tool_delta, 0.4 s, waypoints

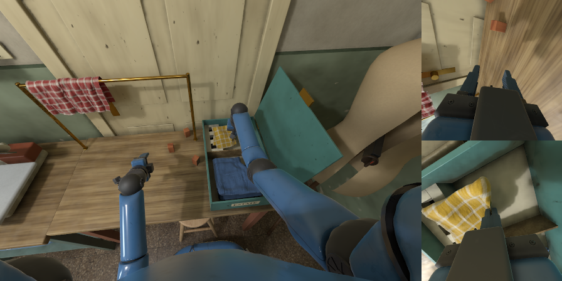R 138 740 610, 3 98 18, 99 0 -14, 3. L -300 672 392, -14 62 77, 11 78 -61, 54. Base. Head -6 53. Camera 829, 0 79 61, 100 0 0

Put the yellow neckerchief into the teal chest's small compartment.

R508533522500499500499 L500500500 B500500500
